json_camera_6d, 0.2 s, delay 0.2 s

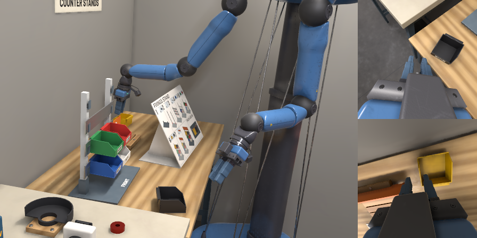R -316 -43 2032, -25 91 33, 26 -26 93, 32. L 122 193 1254, -57 80 -22, -53 -15 83, 21. Base. Camera 695, 8 -95 -30
{"right": {"position": [-0.316, -0.043, 2.032], "rotation": [-0.933, -0.315, 0.174, 0.263, -0.264, 0.928], "gripper": 0.032}, "left": {"position": [0.122, 0.193, 1.254], "rotation": [-0.629, -0.587, -0.511, -0.535, -0.151, 0.832], "gripper": 0.021}, "base": [0.000, 0.000, 0.000]}

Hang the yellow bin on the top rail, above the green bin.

{"right": {"position": [-0.312, -0.040, 2.040], "rotation": [-0.930, -0.317, 0.184, 0.275, -0.274, 0.921], "gripper": 0.032}, "left": {"position": [0.121, 0.194, 1.254], "rotation": [-0.629, -0.586, -0.511, -0.535, -0.151, 0.831], "gripper": 0.021}, "base": [0.000, 0.000, 0.000]}
